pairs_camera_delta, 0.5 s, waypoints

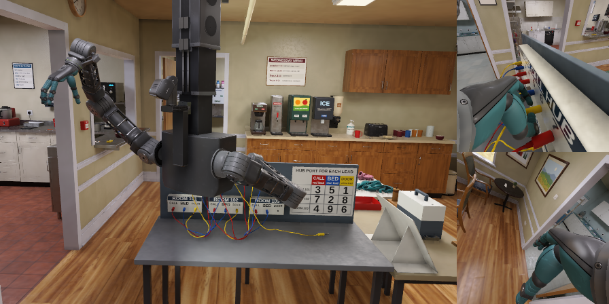R -613 -189 1255, -3 98 19, -55 15 -82, 96, tips 15 -12 123, 21 106 124, 4 106 125, -13 107 122. L 37 178 1962, -1 75 66, 100 2 -1, 8, tips 14 -32 104, 18 -64 108, 7 -45 63, -11 -44 56. Base. Camera 812, 3 -98 -19

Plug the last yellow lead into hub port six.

R: position x=+0 y=+0 z=+0 | L: position x=+12 y=-22 z=-25 rotation rx=-0.2 ry=+0.3 rz=+0.3 grip=+10 thumb thumb_x=+1 thumb_y=+9 thumb_z=+2 index index_x=-1 index_y=-3 index_z=+0 middle middle_x=+0 middle_y=+2 middle_z=+7 ring ring_x=+1 ring_y=+3 ring_z=+6 | base forward=+0 left=+0 turn_left=+0.0
